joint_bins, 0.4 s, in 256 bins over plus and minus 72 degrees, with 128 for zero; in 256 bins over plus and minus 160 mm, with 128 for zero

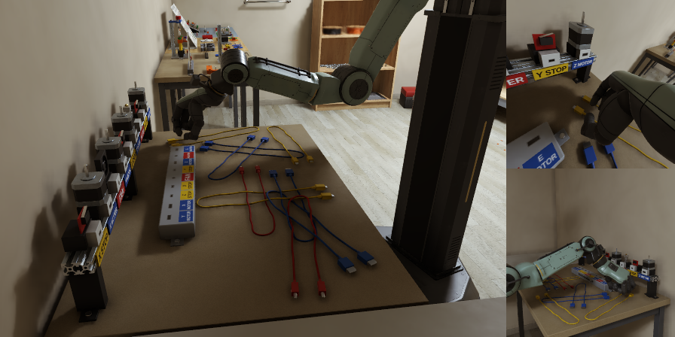R joints 8 23 86 -27 -77 73, 727 -171 20, 34 9 -94, 24 -97 0, 9, tips 22 36 129, 24 76 130, 8 53 89, -13 48 80. Torso joints 599. Base. Camera 979 885 434, -37 -82 -43, -91 41 -1

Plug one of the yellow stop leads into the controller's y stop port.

128 131 120 130 135 128 20 128 128 128 128 128 128 128 128 128 128 128 128 128 128 128 128
